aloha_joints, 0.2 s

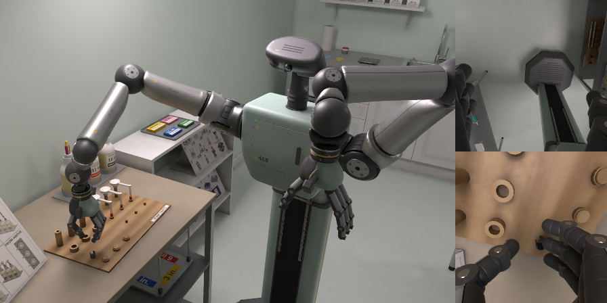R joints -50 130 14 93 -46 24 -1, 507 -483 79, -2 3 -100, -59 81 3, 26, tips 0 -23 145, 23 21 146, 0 21 146, -23 22 146. L joints 163 34 -133 113 -78 54 -119, 425 234 420, 0 0 -100, 0 -100 0, 126, tips 0 76 145, 23 -74 147, 0 -74 147, -23 -74 147. Torso joints 713. Base. Camera 1174 481 940, -75 -49 -44, -56 82 5
[2.853, 0.598, -2.323, 1.970, -1.358, 0.939, -2.072, 1.00, 0.000, 0.076, 0.145, 0.023, -0.074, 0.147, 0.000, -0.074, 0.147, -0.023, -0.074, 0.147, -0.868, 2.273, 0.248, 1.624, -0.803, 0.425, -0.010, 0.21, 0.000, -0.023, 0.145, 0.023, 0.021, 0.146, 0.000, 0.021, 0.146, -0.023, 0.022, 0.146, 0.713, 0.000, 0.000, 0.000]

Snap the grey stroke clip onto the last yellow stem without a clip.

[2.855, 0.599, -2.322, 1.972, -1.359, 0.940, -2.071, 1.00, 0.000, 0.076, 0.145, 0.023, -0.074, 0.147, 0.000, -0.074, 0.147, -0.023, -0.074, 0.147, -0.932, 2.305, 0.304, 1.627, -0.774, 0.399, 0.066, 0.21, 0.000, -0.023, 0.144, 0.023, 0.021, 0.146, 0.000, 0.021, 0.146, -0.023, 0.022, 0.146, 0.713, 0.000, 0.000, 0.000]
